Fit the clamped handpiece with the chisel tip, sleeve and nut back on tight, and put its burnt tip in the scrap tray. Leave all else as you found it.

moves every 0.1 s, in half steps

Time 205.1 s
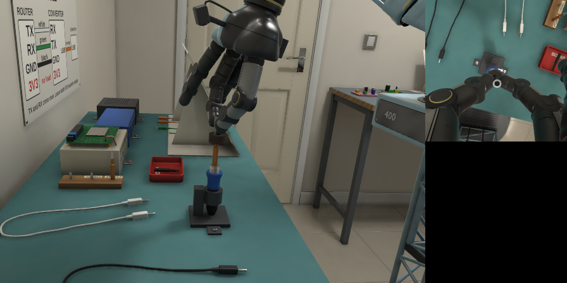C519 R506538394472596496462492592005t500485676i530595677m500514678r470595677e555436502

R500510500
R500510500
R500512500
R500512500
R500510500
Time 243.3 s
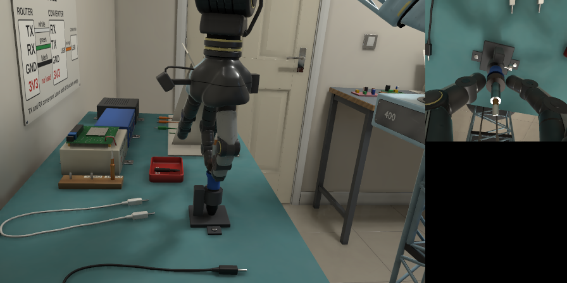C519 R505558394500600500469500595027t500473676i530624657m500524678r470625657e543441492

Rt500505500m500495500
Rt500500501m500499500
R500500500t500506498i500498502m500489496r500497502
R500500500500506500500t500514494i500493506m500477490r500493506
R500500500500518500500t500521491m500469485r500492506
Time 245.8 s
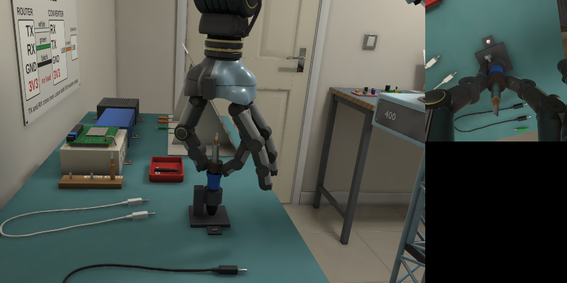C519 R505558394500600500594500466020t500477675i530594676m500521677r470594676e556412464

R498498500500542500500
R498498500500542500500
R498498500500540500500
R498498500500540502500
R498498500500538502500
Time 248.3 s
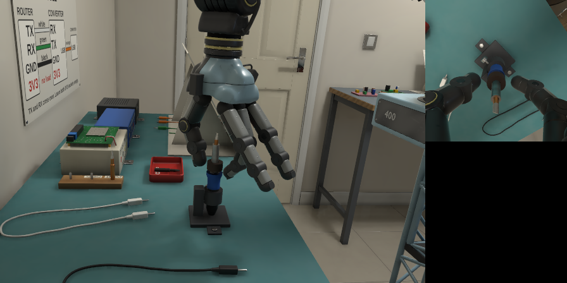C519 R505557394500600500576500435044t500465676i530623658m500533678r470622659e559408458

R500442500
R500416502i500501499
R508406502498500502500r500504496
R520410507496500510500
R530420509495500516500
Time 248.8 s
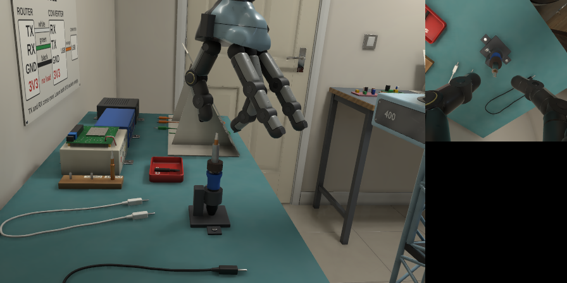C519 R507535395495600498576503435044t500465676i530624657m500533678r470622660e576398459

R532440509495500516500
R528460509495500516500
R524470509494502514500
R526470509494502514500
R522474507496500512500
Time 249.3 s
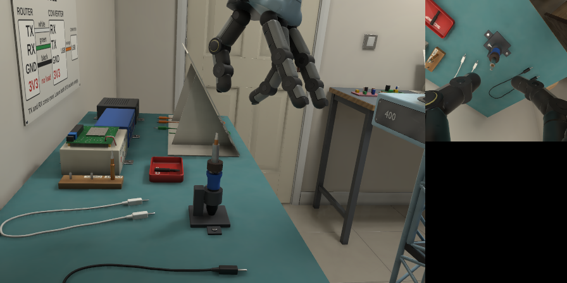C519 R514524397480598494574511434044t500465676i530624657m500533678r470622660e603387452

R514484504498500508500
R508490504498500504500
R506492504498500504500
R508492502e524494487
R508492502500500504500e520496497
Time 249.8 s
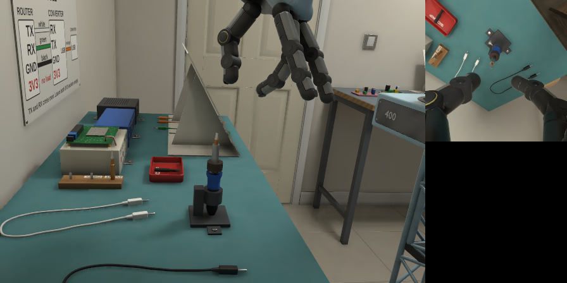C519 R517521397476597492574513434044t500465676i530624657m500533678r470622660e614384446

R506492502498502504500e520498505
R506492504498502504500e518498505
hold
hold
hold
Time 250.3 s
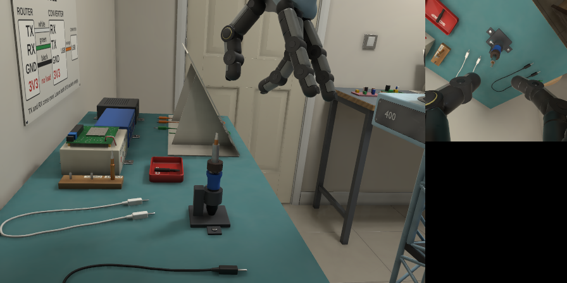C519 R517520398473596492573514433044t500465676i530624657m500533678r470622660e617383446

hold
hold
hold
hold
hold
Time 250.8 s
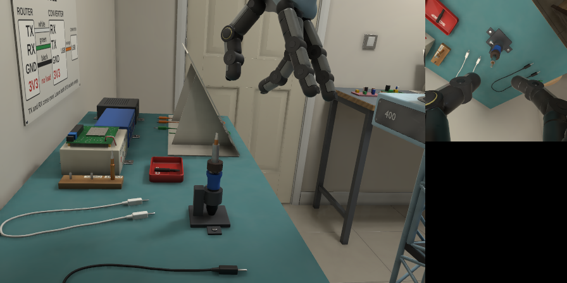C519 R517520398474596492573514433044t500465676i530624657m500533678r470622660e617384446

hold
hold
hold
hold
hold
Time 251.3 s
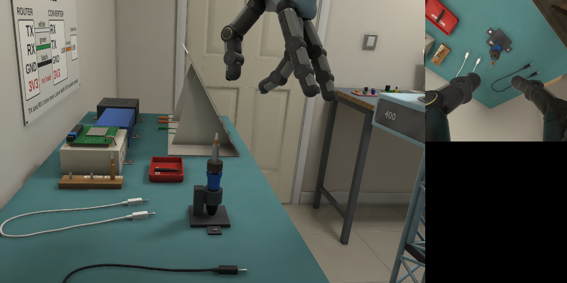C519 R517520398474596492573514433044t500465676i530624657m500533678r470622660e617384446

done
